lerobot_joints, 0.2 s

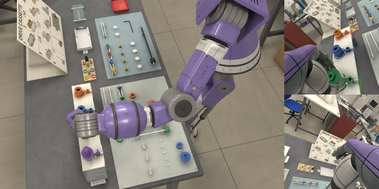R joints 119 24 -78 123 -100 102 -84, 355 3 479, 0 0 -100, 100 0 0, 96, tips 15 -12 123, 21 106 124, 4 106 125, -13 107 122. L joints 35 44 3 64 71 -82 -66, 462 442 156, 0 1 -100, -70 72 1, 33, tips 16 -22 124, 24 -71 125, 6 -70 125, -10 -42 56. Torso joints 533. Base. Camera 191 944 1141, 6 -57 -82, -99 -11 0
{"right_j1.pos": 119.4, "right_j2.pos": 24.5, "right_j3.pos": -78.0, "right_j4.pos": 123.1, "right_j5.pos": -100.1, "right_j6.pos": 102.3, "right_j7.pos": -84.1, "right_grip.pos": 100, "right_thumb_x.pos": 14.9, "right_thumb_y.pos": -12.1, "right_thumb_z.pos": 123.1, "right_index_x.pos": 21.1, "right_index_y.pos": 105.6, "right_index_z.pos": 124.2, "right_middle_x.pos": 3.9, "right_middle_y.pos": 106.3, "right_middle_z.pos": 125.3, "right_ring_x.pos": -12.5, "right_ring_y.pos": 106.7, "right_ring_z.pos": 121.6, "left_j1.pos": 35.0, "left_j2.pos": 44.1, "left_j3.pos": 3.0, "left_j4.pos": 64.0, "left_j5.pos": 70.6, "left_j6.pos": -82.3, "left_j7.pos": -65.8, "left_grip.pos": 34, "left_thumb_x.pos": 16.2, "left_thumb_y.pos": -22.2, "left_thumb_z.pos": 124.3, "left_index_x.pos": 23.7, "left_index_y.pos": -70.7, "left_index_z.pos": 125.4, "left_middle_x.pos": 6.2, "left_middle_y.pos": -69.9, "left_middle_z.pos": 125.2, "left_ring_x.pos": -9.9, "left_ring_y.pos": -42.4, "left_ring_z.pos": 55.9, "t1.pos": 533.0, "forward.pos": 0.0, "left.pos": 0.0, "turn_left.pos": 0.0}

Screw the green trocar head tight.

{"right_j1.pos": 119.4, "right_j2.pos": 24.4, "right_j3.pos": -78.0, "right_j4.pos": 123.0, "right_j5.pos": -100.0, "right_j6.pos": 102.3, "right_j7.pos": -84.1, "right_grip.pos": 100, "right_thumb_x.pos": 14.9, "right_thumb_y.pos": -12.0, "right_thumb_z.pos": 123.1, "right_index_x.pos": 21.1, "right_index_y.pos": 105.6, "right_index_z.pos": 124.3, "right_middle_x.pos": 3.9, "right_middle_y.pos": 106.3, "right_middle_z.pos": 125.3, "right_ring_x.pos": -12.6, "right_ring_y.pos": 106.7, "right_ring_z.pos": 121.6, "left_j1.pos": 51.6, "left_j2.pos": 43.0, "left_j3.pos": -7.3, "left_j4.pos": 42.4, "left_j5.pos": 72.4, "left_j6.pos": -93.9, "left_j7.pos": -94.0, "left_grip.pos": 19, "left_thumb_x.pos": 15.8, "left_thumb_y.pos": -43.5, "left_thumb_z.pos": 118.3, "left_index_x.pos": 22.6, "left_index_y.pos": -58.9, "left_index_z.pos": 122.9, "left_middle_x.pos": 5.9, "left_middle_y.pos": -59.8, "left_middle_z.pos": 122.0, "left_ring_x.pos": -9.9, "left_ring_y.pos": -43.4, "left_ring_z.pos": 55.9, "t1.pos": 532.9, "forward.pos": -0.1, "left.pos": 0.0, "turn_left.pos": 0.0}
